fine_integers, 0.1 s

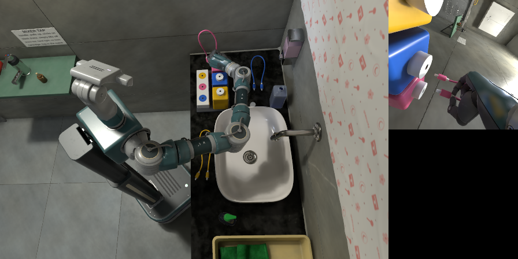R 631 138 216, 57 78 -25, -79 60 10, 0, tips 17 37 107, 19 53 109, 6 46 62, -11 44 56, -23 42 51. Base. Camera 82 -538 1348, 17 35 -92, 77 -63 -10
63080,13825,21582,-7671,17196,7323,0,1699,3742,10668,1877,5349,10857,641,4554,6181,-1053,4375,5571,-2261,4183,5064,0,0,0

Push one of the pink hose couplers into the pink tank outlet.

64014,13665,20231,-7667,17187,7323,0,1929,5110,9914,2214,4131,10001,642,4557,6198,-1061,4385,5564,-2175,4235,5034,14,13,-3
